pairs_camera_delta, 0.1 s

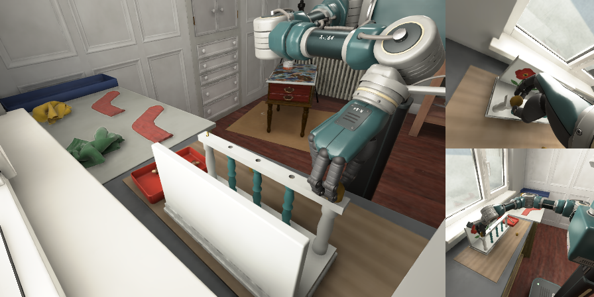R 188 65 390, 6 83 55, -88 30 -36, 21, tips 14 29 124, 24 64 125, 6 64 124, -10 43 56, -22 42 51. Base. Camera 484, -5 -83 -55

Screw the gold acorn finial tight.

position x=-2 y=+0 z=+0 rotation rx=+0.2 ry=-0.1 rz=-0.2 grip=+2 thumb thumb_x=+1 thumb_y=-1 thumb_z=+0 index index_x=+0 index_y=+3 index_z=+0 middle middle_x=+0 middle_y=+1 middle_z=+0 ring ring_x=+0 ring_y=+0 ring_z=+0 little little_x=+1 little_y=-1 little_z=+0 | base forward=+0 left=+0 turn_left=+0.0
